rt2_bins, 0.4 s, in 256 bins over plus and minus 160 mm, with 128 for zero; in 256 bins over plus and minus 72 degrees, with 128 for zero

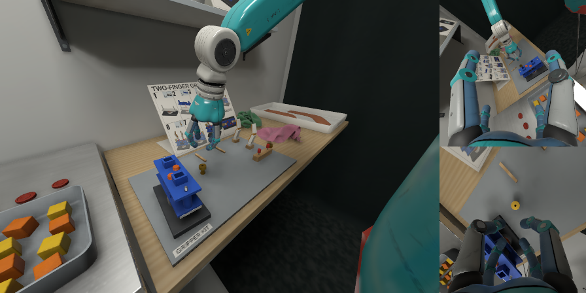R 443 -270 1007, 25 3 -97, -97 3 -24, 37, tips 0 -25 123, 25 0 123, 0 25 124, -25 0 123. L 418 93 1265, 0 -89 -46, -100 -1 0, 126, tips 0 73 123, 73 0 123, 0 -73 123, -73 0 123. Base. Head -42 28. Camera 144 -61 1182, 66 -59 -47, -67 -74 0

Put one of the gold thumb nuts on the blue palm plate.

0 128 120 110 119 114 142 181 128 128 128 128 128 128 128 128 128 128 128 128 128 128 128 128 128 128 0 128 128 128 128 128 128 128 128 128 128 128 128 128 128 128 128 128
